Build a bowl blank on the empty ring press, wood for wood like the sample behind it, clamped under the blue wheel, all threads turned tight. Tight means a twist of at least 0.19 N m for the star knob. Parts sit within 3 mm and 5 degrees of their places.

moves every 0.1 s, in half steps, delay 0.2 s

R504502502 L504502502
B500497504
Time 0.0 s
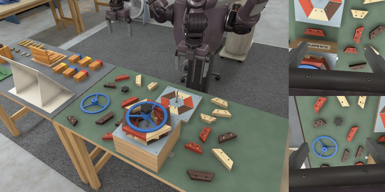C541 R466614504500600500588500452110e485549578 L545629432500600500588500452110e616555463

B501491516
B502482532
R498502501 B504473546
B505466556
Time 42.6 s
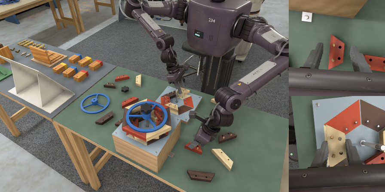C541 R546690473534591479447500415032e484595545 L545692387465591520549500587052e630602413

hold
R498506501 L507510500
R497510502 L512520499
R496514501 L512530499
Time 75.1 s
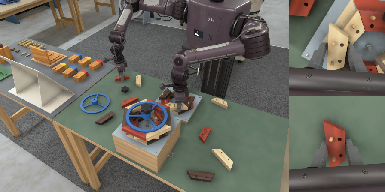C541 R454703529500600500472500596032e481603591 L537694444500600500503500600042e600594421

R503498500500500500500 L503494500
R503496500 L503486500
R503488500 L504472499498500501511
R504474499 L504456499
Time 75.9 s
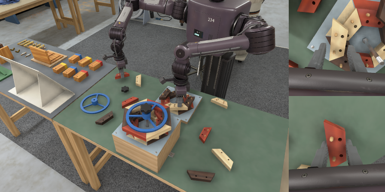C541 R456696528500600500468500595032e481601592 L537684443500600499499501600042e603590421

R600450440500450500500e495466461 L556502422501444502500e567504482
R609456435502446499500e496458445 L562506413500438500500
R611466434502444499500e500450430 L562514413500436500500
R611482434500444500500e502454420 L560528414500436500500
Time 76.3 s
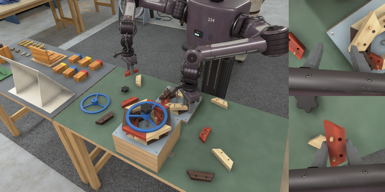C541 R471685518500600500444500583032e481596588 L546683431500600500469500595052e615590417

R611494434500444500500e504464412 L555536421500442500500
R611498434499444498500 L548538434500450500500
R609502435499444498500 L535532453497464500500
R610502437499444498500 L519522476497480500500
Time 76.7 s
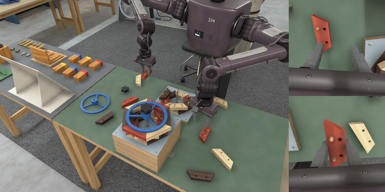C541 R499680502499600501412499547032e482587571 L560689410500600501425499566052e629595414

R610502437499444498500 L507510492500492500500
R609502435500444500500e544486389 L503502500500498500500
R609506435500444500500e555484393 L500500503
R609512435499444498500
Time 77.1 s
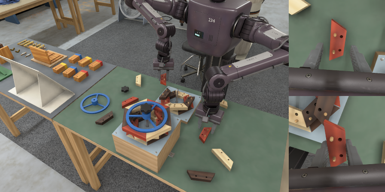C541 R523680487500600501400500504032e486584548 L564693404500600500416500555052e633598414

R599520442499448498500
R584528452499456498500
R559528468499470498500
R531520484497484500500
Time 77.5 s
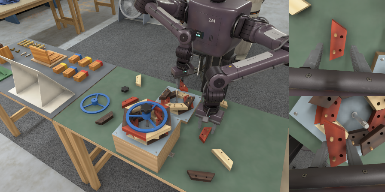C541 R547683473500600501407500464032e500583525 L564693404500600500417500555052e633598414

R512510496498492501500
R503504500
hold
hold
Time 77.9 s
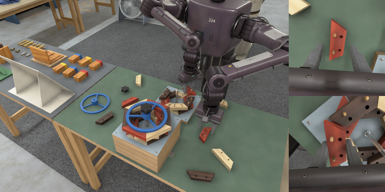C541 R553687469500600500412500453032e507586517 L564693404500600500417500555052e633598414

hold
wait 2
R498502507 L498500504
R496502508
hold
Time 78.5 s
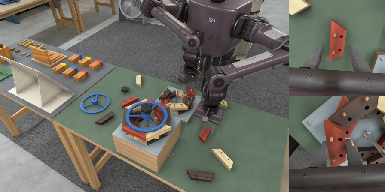C541 R553687469499600500412500453032e507586517 L564693404500600500417500555052e633598414

L501500504
hold
hold
R501502502
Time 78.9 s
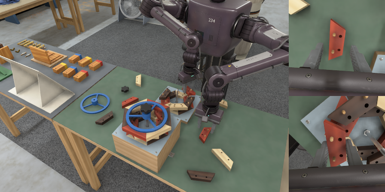C541 R553687470500600500412500453032e506586517 L564692405500600500417500555052e632598414

R502506499
R500510500
R497512500
R497514500
R500514503
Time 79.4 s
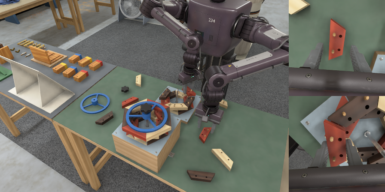C541 R553688469499600500412500453032e507586517 L564692405500600500417500555052e632598414

R501514504
R500516503
R500516503
R500514503
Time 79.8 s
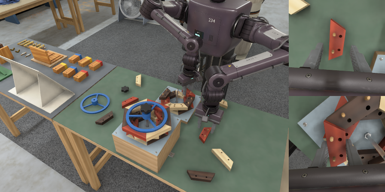C541 R552691469499600500412500453032e507588516 L564692405500600500417500555052e632598414

R501508502
hold
hold
R500504503499500498510
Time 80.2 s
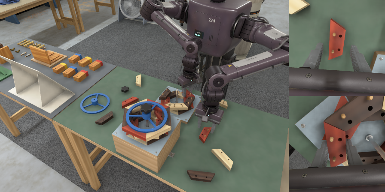C541 R552693469499600500412500453032e507589515 L564692405500600500417500555052e632598414

R500504503499500498509
hold
hold
hold
R501496504
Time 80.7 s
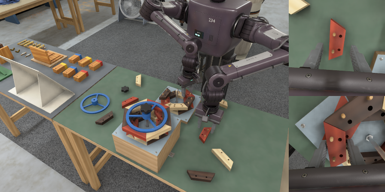C541 R552693469500600500412500453042e506589516 L564692405500600500417500555052e632598414

R502486503
R501472502
R506462501500500500511
R523460498495496496500
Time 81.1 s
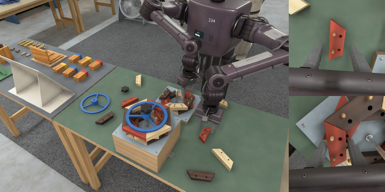C541 R552692469500600500412500453041e506589516 L564692405500600500417500555052e632598414

R548466491488490494500
R581482481482480489500e516490491
R609496475475474484500
R625510470473472481500
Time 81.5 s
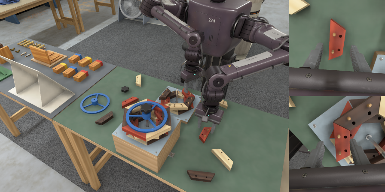C541 R558684468503600495414500450052e507585517 L564692405500600500417500555052e632598414

R627524472474472479500
R612536476477476480500
R590540482481480482500
R556530491489488488500
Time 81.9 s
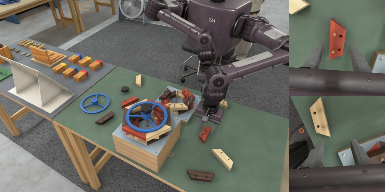C541 R584685461519596479426500433052e513589511 L564692405500600500417500555052e632598414

R523518498494494495500
R507508500
R501504502
hold
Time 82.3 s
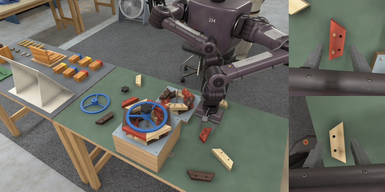C541 R598691458530592473433500425052e516597506 L564692405500600500417500555052e632598414

hold
R498524501
R498546501
R498548501
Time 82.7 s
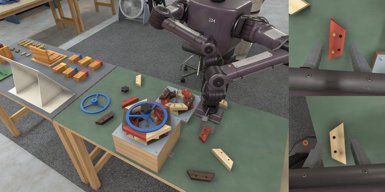C541 R598692458530591473434500425052e516597506 L564692405500600500417500555052e632598414

R500538503499500498460
R500522503499500498460
R500508503500500500460
R500502503
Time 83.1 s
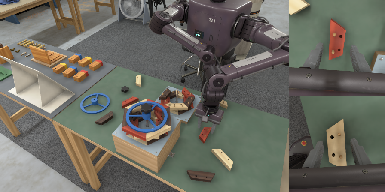C541 R598701458531591473434500425052e517602505 L564692405500600500417500555052e632598414

R501500502500500500460
hold
R500500503
R498490504
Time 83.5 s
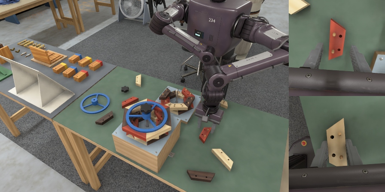C541 R598702458531591473434500425032e517603505 L564692405500600500417500555052e632598414

R497476502500504500500
R488446504500516500500
R476420508500530500500
R455418514500552500500e476448528
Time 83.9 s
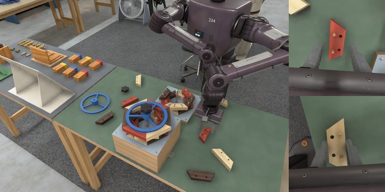C541 R597699458530591473433500426032e516601505 L564692405500600500417500555052e632598414

R437434520500572500500
R427462523501582502500
R422488524501588502500
R421500525500590503500
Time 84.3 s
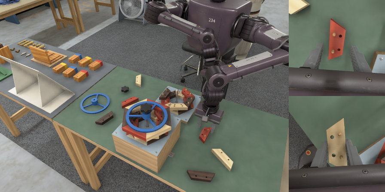C541 R586681461516591462407501464032e511592511 L564692405500600500417500555052e632598414

R421502528500590503500e522470496
R420504530500592500500e536438501
R420504533500592500500e541432504
R421502535501592502500e543436507
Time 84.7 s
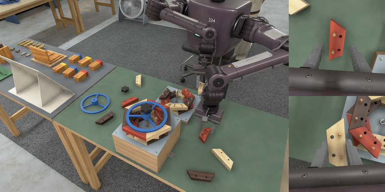C541 R570680465491591460403500523032e512588511 L564692405500600500417500555052e632598414

R424502535500592500500e538444511
R425502534500590500500e521464512
R428502534500588500500e511474512
R439510531500576500500e500490507
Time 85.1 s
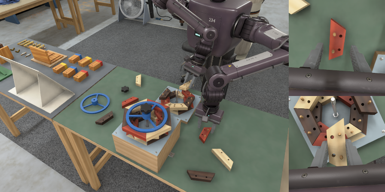C541 R550680473465591478448500585032e521574513 L564692405500600500417500555052e632598414

R452518526500560500500e486510501
R470526517500538500500e488518494
R486528508500520500500
R496518505
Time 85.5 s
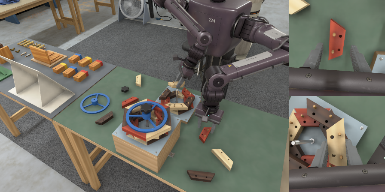C541 R538683479459591499498500600032e521573514 L564692405500600500417500555052e632598414

hold
hold
hold
R503506500 L500524503
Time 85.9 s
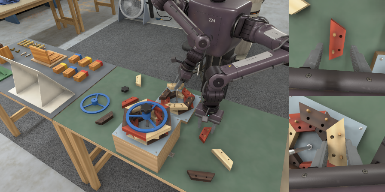C541 R537686479459591502504500600032e521576512 L564692405500600500417500555052e632598414

R504510499 L500546503
R503514498 L501548502
R500514497 L500538500
R500514500 L500522503
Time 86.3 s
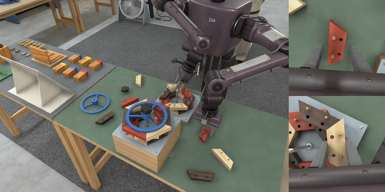C541 R537687479460591501503500600032e521576512 L564699405500600500417500555052e631600413

R500514503
R501514504
R501514504
R500514503 L501502502
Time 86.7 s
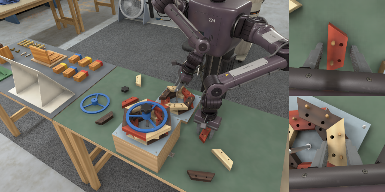C541 R537690478459591501503500600032e522578510 L564703405500600500417500555052e630602413

R500514503
hold
R501504502
hold
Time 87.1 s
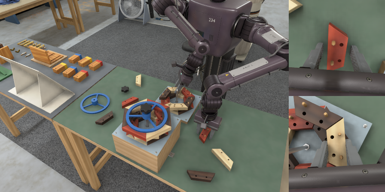C541 R537692478459591501503500600032e522580509 L564703405500600500417500555052e630603413

hold
R501504502500500500510 L500500503499500498460
R501504502500500500509 L500500503499500498460
L500500503500500500460
L501500502500500500460
L501500502500500500466
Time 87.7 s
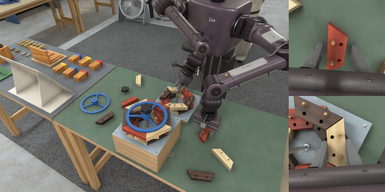C541 R537692478459591502503500600032e522580509 L564703405500600500417501555048e629602413

hold
R500498503 L500496503
R500490503 L500486503
R500474503500500500511 L499464506498502501500
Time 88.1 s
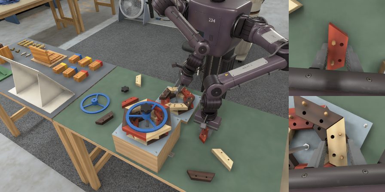C541 R537693478459591502503500600041e522580509 L564703405500600500417500555032e630602413

R498456504500502500500 L496434511498508501500e509464506
R491452512499508498500 L486418521500522500500
R478462524499518496500e475466537 L471420537502540499500
R455478539497536490500e463462551 L454442552500560497500
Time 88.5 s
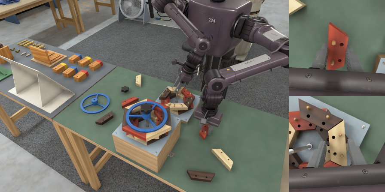C541 R537687478459591502504500600041e521577512 L563694405500600499418500557032e632599414

R431492557496556485500e433476571 L444470565499576498500
R414502572494568482500e406498591 L439490571500586500500
R408506577491576482500e399510612 L436498574500588500500
R408508577487578482500e402524629 L438500574500586500500
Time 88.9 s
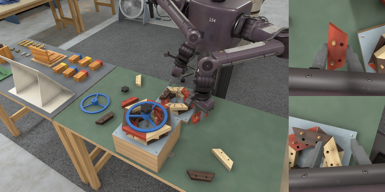C541 R527681486468594510531501595052e511571523 L554681416500600499450501587032e624591416

R410514573485576486500e415536637 L443502573500586500500
R409522572484576489500e437540638 L441502572501586502500
R407532570483578490500e455544639 L441500572500586500500
R411538565481572492500e467564638 L441500572500586500500
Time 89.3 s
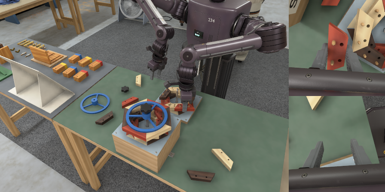C541 R506683502489598514579501562052e489576550 L540681432500600499516501599032e608587420

R422538556483562498500e479572618 L443504568500582500500
R441532542487546500500 L453512558502570499500
R468518521493526500500 L467522540501550502500
R489508506498510501500 L483528520501530502500
